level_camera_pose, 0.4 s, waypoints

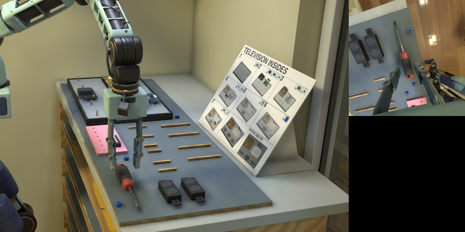R -99 569 1196, 0 100 0, -95 0 -31, 46. Base. Camera 644, 1 35 94, 100 -4 0
R475642549500600500405500469046 B500500500

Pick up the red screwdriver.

R475652549500600500405500469046
